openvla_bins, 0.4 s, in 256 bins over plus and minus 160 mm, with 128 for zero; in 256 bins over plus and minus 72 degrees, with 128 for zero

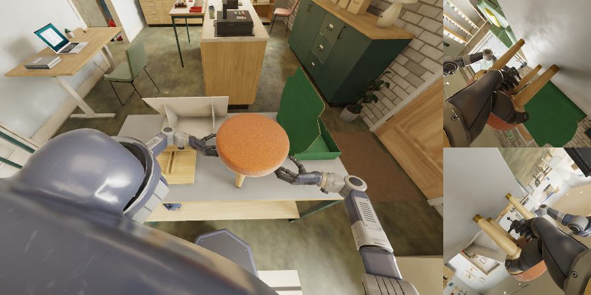R 271 70 642, -50 -69 53, -84 53 -11, 69, tips 16 4 124, 21 89 125, 4 89 125, -13 89 121, -28 91 109. L -13 -23 710, 90 -34 27, -42 -84 35, 69, tips 15 -5 124, 21 -89 125, 4 -89 125, -12 -89 121, -28 -90 109. Base. Head 32 54. Camera 705, -1 -58 -82

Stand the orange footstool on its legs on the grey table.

139 128 122 128 128 128 184 128 128 128 128 128 128 128 128 128 128 128 128 128 128 128 118 121 128 128 128 128 183 128 128 128 128 128 128 128 128 128 128 128 128 128 128 128 128 128 128 128 128
